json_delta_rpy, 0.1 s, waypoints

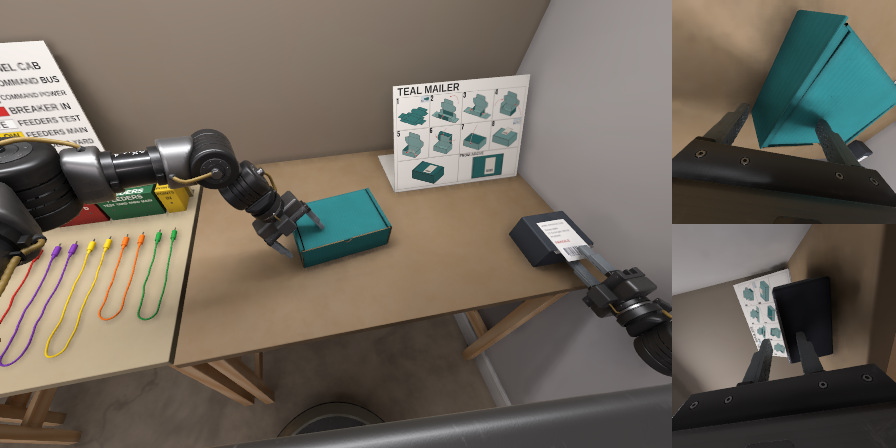R 407 -599 76, 99 8 -9, -9 -1 -100, 34. L 536 25 66, 0 -47 -88, 45 -79 42, 93. Base. Camera 125 -9 610, 63 -7 -77, -11 -99 0

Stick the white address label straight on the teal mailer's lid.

{"right": {"position": {"x": 1.0, "y": 0.2, "z": 0.1}, "rotation": {"roll": 0.0, "pitch": -0.1, "yaw": -0.1}, "grip": 0.00}, "left": {"position": {"x": -0.2, "y": 0.4, "z": -4.3}, "rotation": {"roll": 0.9, "pitch": 0.8, "yaw": 0.3}, "grip": 0.84}}
